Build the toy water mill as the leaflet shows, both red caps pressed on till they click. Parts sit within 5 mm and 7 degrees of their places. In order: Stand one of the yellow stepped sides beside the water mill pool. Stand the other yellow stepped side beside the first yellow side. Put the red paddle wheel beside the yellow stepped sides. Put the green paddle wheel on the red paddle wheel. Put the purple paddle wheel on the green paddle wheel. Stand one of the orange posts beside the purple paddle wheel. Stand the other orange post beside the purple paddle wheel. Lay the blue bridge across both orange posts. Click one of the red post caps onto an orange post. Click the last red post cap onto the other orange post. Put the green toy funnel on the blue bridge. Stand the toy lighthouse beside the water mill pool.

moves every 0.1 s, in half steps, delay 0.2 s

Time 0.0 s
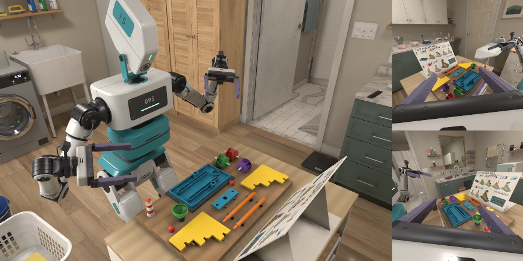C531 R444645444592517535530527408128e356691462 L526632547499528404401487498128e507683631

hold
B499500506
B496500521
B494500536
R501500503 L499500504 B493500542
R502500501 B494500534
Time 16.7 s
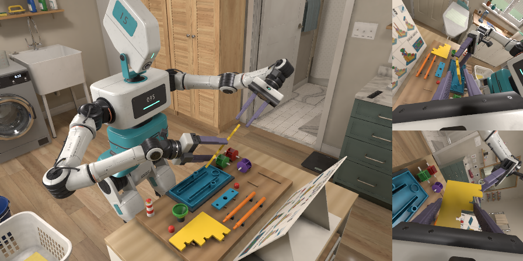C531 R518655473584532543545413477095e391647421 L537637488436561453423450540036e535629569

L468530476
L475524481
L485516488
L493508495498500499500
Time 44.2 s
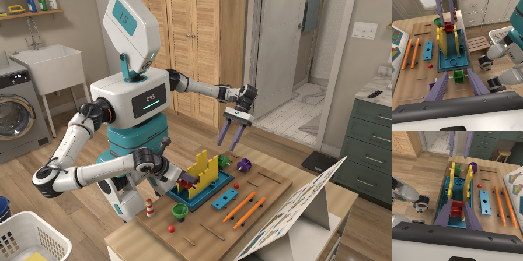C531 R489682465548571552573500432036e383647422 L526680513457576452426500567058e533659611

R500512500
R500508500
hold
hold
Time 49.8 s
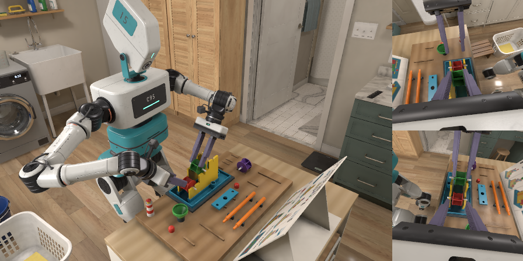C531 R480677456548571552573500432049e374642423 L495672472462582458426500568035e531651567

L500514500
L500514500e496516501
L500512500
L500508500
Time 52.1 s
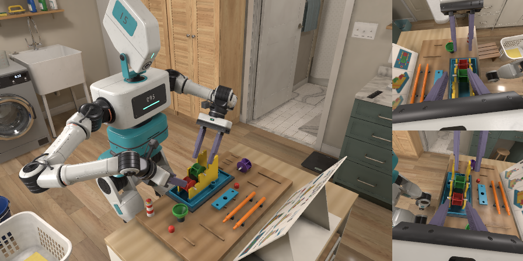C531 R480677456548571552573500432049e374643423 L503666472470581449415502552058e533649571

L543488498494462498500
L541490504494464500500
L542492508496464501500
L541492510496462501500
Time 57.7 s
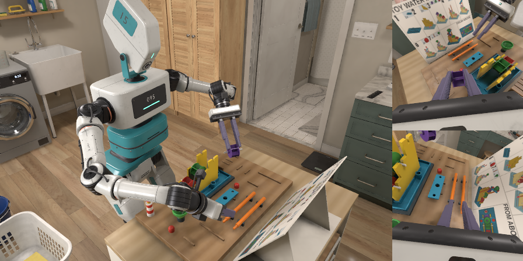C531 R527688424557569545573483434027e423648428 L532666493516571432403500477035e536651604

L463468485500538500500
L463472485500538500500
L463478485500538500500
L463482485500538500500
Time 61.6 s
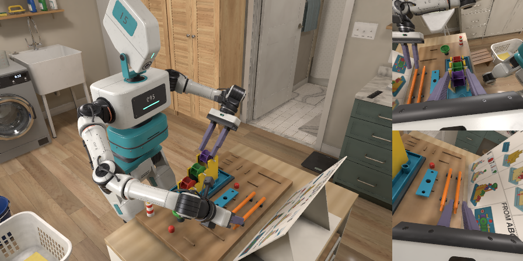C531 R532695423558569544573481434027e427651431 L506665484452571448426500568048e536653585

R507520505 L545480552
R503510503 L551488559
R500504500500500500474 L550496556
L535500538
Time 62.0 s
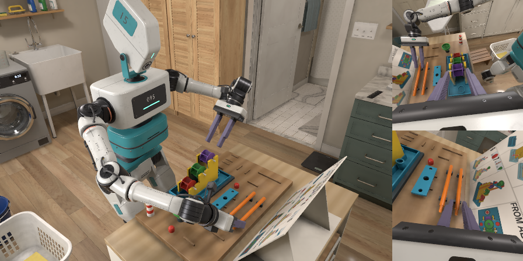C531 R533700425558569543573481434027e428652432 L515660494452571448426500567048e537651593

L519502519
L507500509
hold
hold
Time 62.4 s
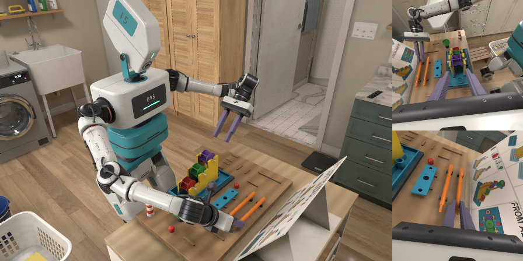C531 R533700424558569544573481434013e429652432 L520660500452571448426500568048e537651598

hold
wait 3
R500496500
R500490500
R499476504497498501500
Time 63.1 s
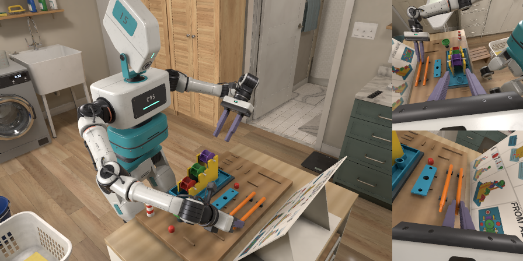C531 R533700424558569543573481434013e429652432 L520660500452571448426500568048e537651598

R497464508493496502500
R492452516485490501500
R488442523478484501500
R486440529474482501500
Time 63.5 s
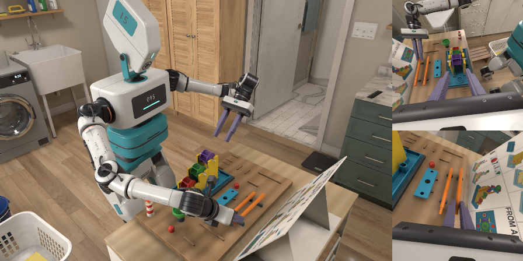C531 R532692426556572541575477438013e427649430 L520660500452571448426500568048e537651598

R484442533470480500500
R483446534468478501500
R484450533470478502500
R484454533470480502500
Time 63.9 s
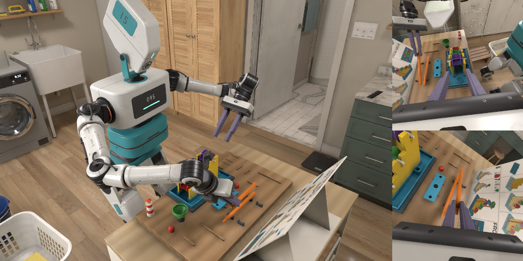C531 R529680433550580531583465457013e423642427 L520660500452571448426500568048e537651598

R484458533470480502500
R484460533468478501500e501462498
R484464533468478501500e504460499
R485466531470480502500
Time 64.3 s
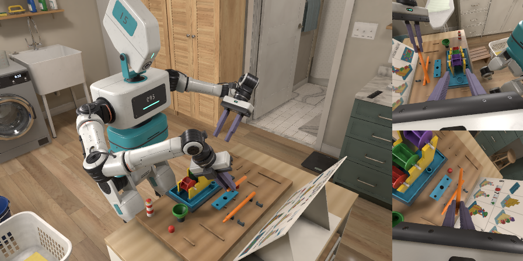C531 R526670440545587518589458480013e423634426 L520660500452571448426500568048e537651598

R487470531470480502500
R487472531470480502500
R486474533469480504500
R487476531467478503500
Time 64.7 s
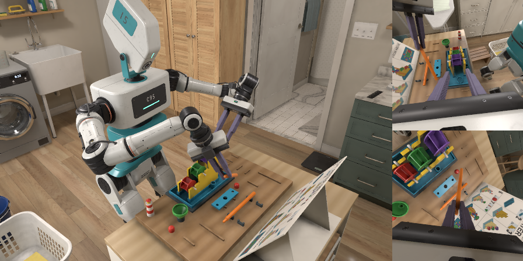C531 R522663447543590503590457504013e425627427 L520660500452571448426500568048e537651598

R487478531468478501500
R487480531470480502500
R485480531470480502500
R487482531470480502500
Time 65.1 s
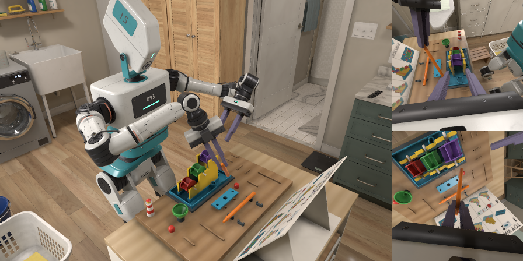C531 R519658454542590488588463528013e428621429 L520660500452571448426500568048e537651598

R487484531468480501500
R489484532468480501500
R489484532470480502500
R488486534470480502500
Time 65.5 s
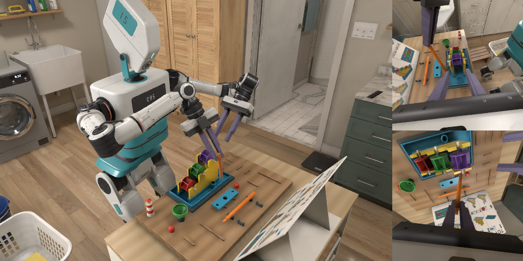C531 R516654461545585472582473550013e431615432 L520660500452571448426500568048e537651598

R487486531468480501500
R489486532468480501500
R489488532470480502500
R491496526476484502500
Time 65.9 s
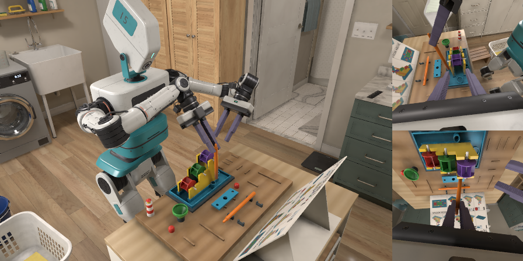C531 R514651468549577460573488567013e436610436 L520660500452571448426500568048e537651598

R493504521482488502500e509478516
R496508511489492500500e502476513
R498510506496496501500e496482505
hold
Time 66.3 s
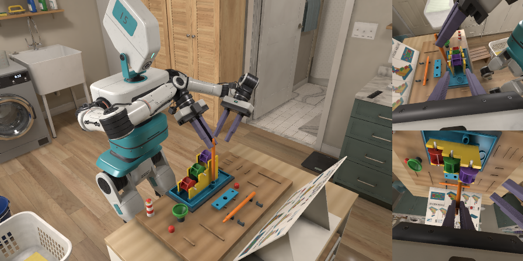C531 R512651473553571453567500575013e438605440 L520660500452571448426500568048e537651598

hold
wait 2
R500502500
R501506498
R501508498
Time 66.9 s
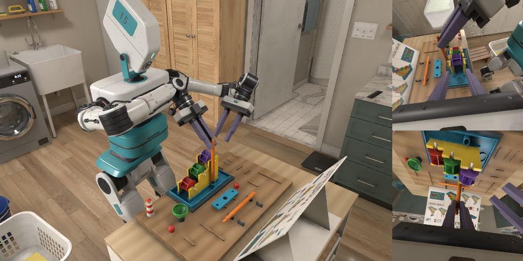C531 R512652473553571454566500575013e437604440 L520660500452571448426500568048e537651598

R501510498
R500512500
R500512500
R500514500
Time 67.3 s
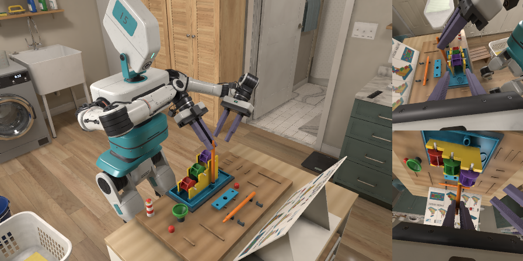C531 R512654473553571454566500575013e438605440 L520660500452571448426500568048e537651598

R500516500
R500516500
R500512500
R499508502
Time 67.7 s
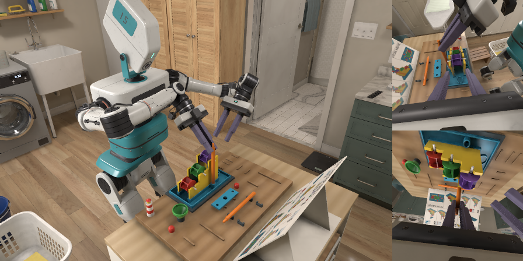C531 R512657473553571454566500575013e438606440 L520660500452571448426500568048e537651598

R499504502
R500502500
hold
hold
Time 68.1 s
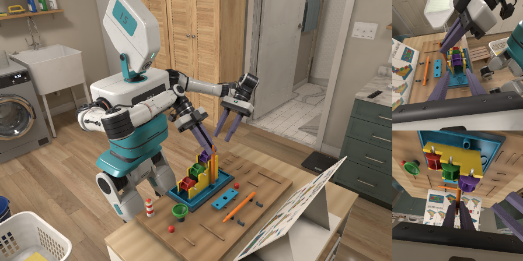C531 R512659473553571454566500575013e438607440 L520660500452571448426500568048e537651598

R500502500
R500504500
R500510500
R500512500
R500510500
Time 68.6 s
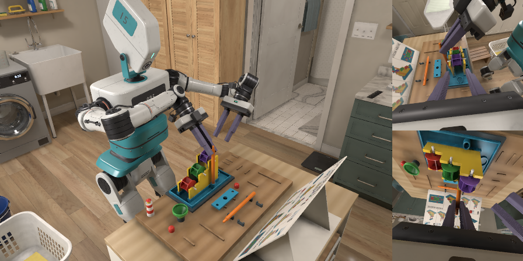C531 R512660473553571454566500575013e439607439 L520660500452571448426500568048e537651598

R500506500500500500513
hold
hold
hold
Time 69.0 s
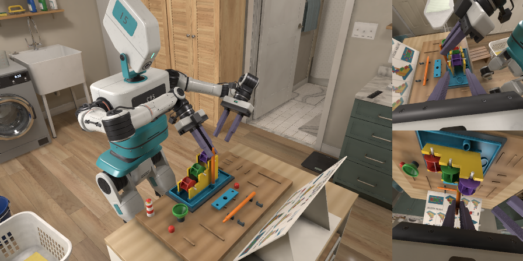C531 R512661473553571454566500575013e439608439 L520660500452571448426500568048e537651598

hold
hold
hold
R497496503
R494492506
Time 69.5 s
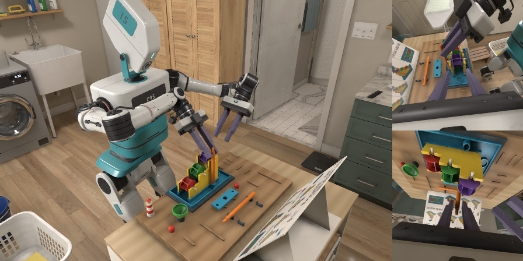C531 R512661473553571454566500575026e439608439 L520660500452571448426500568048e537651598

R485486512504502501500
R476484515508506501504
R467488516515510501500
R462496512523516502500
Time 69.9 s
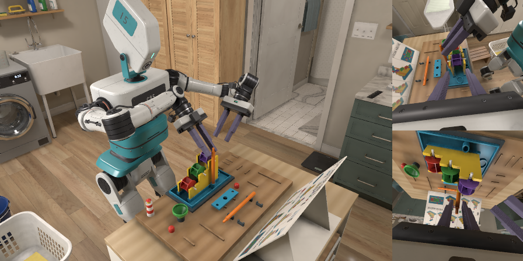C531 R510659475552572454567499574026e438607440 L520660500452571448426500568048e537651598

R462504510529518502500
R465508509531520503500
R469510504531522503500
R472512501532522501500
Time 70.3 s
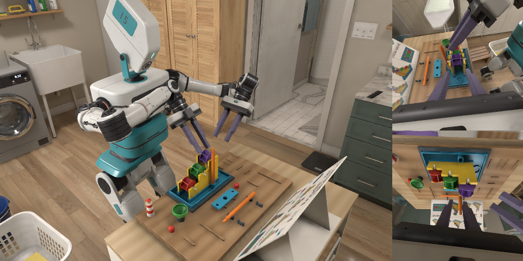C531 R502659477546580463575486564030e434609436 L520660500452571448426500568048e537651598

R475514498534520501500
R479512495533520503500
R483514494531520503500
R486516491531520503500
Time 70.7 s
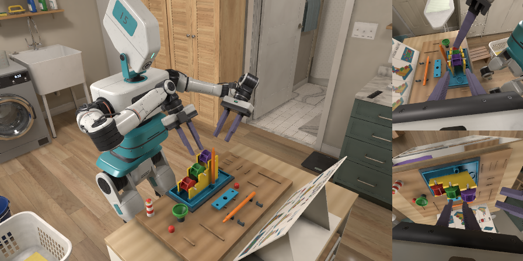C531 R496661477541588477585473546030e427614430 L520660500452571448426500568048e537651598

R490516486531520503500
R493516483531522503500
R498518480532522501500
R502518477532520501500
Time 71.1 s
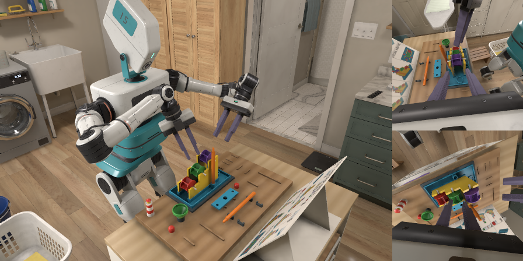C531 R493665475536593492591466525030e419621425 L520660500452571448426500568048e537651598

R505518474534520501500
R508520471533520503500
R512522466531520503500
R517522464532522501500
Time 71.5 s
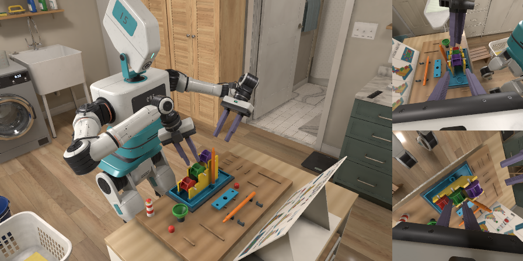C531 R494669470535593510593464501030e410628422 L520660500452571448426500568048e537651598

R520522461532522501500
R524522457532520501500
R527524454532520501500
R530526451529522502500
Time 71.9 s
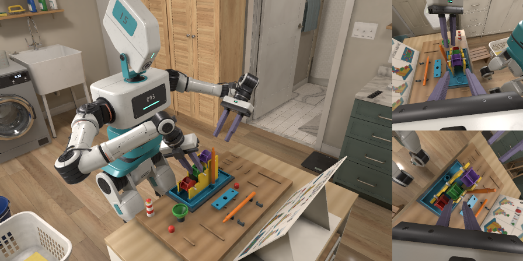C531 R497674461537589527592468478030e403635421 L520660500452571448426500568048e537651598

R535526449529522502500
R540526446532520501500
R542530441532520501500
R546530438532522501500
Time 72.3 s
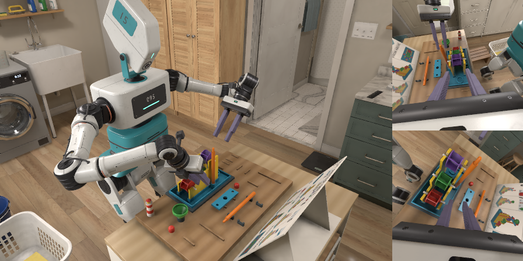C531 R505679450541581541587478457030e404641421 L520660500452571448426500568048e537651598

R549528435529522502500
R551530433529520502500
R544526441525518501500
R535520455517514500500
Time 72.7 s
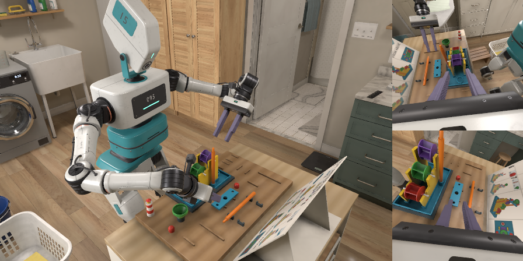C531 R515685436547570553580492440030e414646424 L520660500452571448426500568048e537651598

R522510474508508501500
R510504489502504501500 L500500500
hold
hold
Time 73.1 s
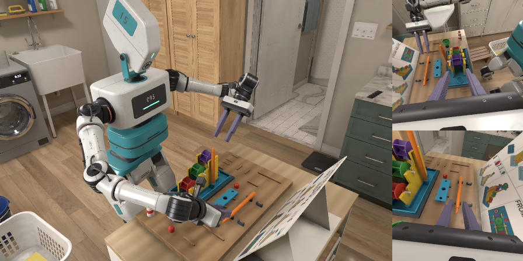C531 R521689428551564557574500433030e422647427 L520660500452571448426500568048e537651598

hold
hold
R502504501
R503512503
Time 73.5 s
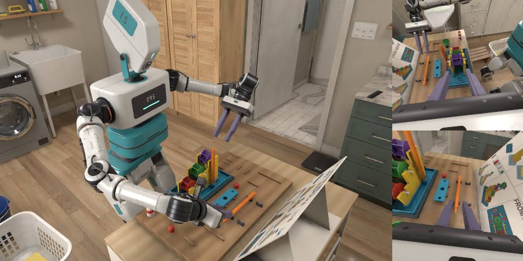C531 R521689428552564557574500433030e421647427 L520660500452571448426500568048e537651598

R507524509
R510532514
R512536515
R511536512500502500500
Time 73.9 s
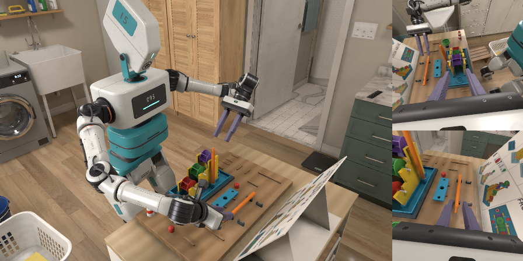C531 R523694430552564557574500433030e422649428 L520660500452571448426500568048e537651598

R507528509
R506518506
R505510504
hold
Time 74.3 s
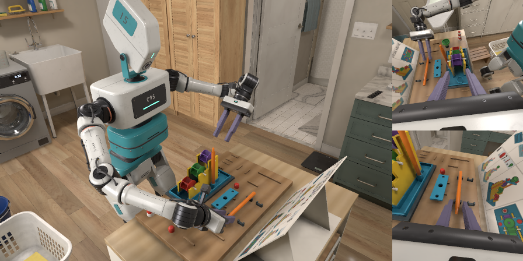C531 R525700432552564556574500432030e423652430 L520660500452571448426500568048e537651598

hold
R498500499500500500470
hold
R500500500
hold
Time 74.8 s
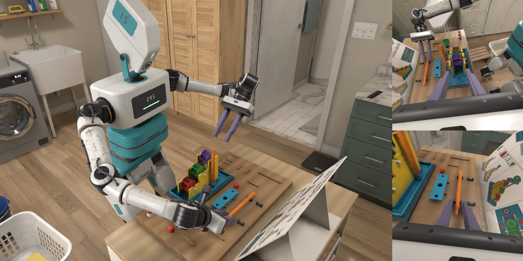C531 R525701432552564556574500432030e424653430 L520660500452571448426500568048e537651598

hold
hold
hold
hold
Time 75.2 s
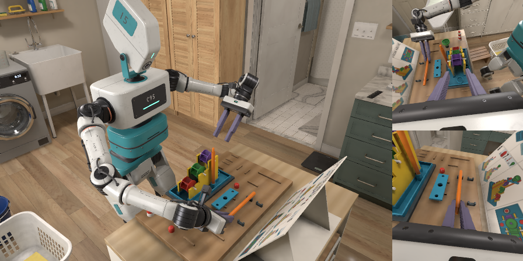C531 R525701432552564556574500432013e424653430 L520660500452571448426500568048e537651598

R500494500
R500488500
R499474502498498499500
R495458507496496499500
R491436514491490497500
R488418521484484497500
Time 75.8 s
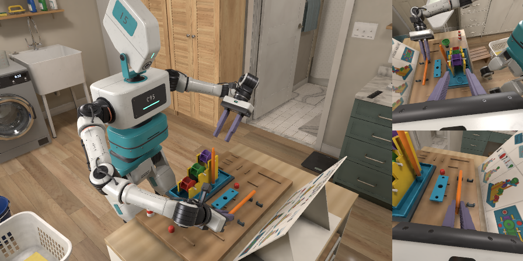C531 R525696432552565556574499433013e422650428 L520660500452571448426500568048e537651598

R484406526480482495500e485446482
R480404531479480495500
R478404532477478494500
R479404535475476493500
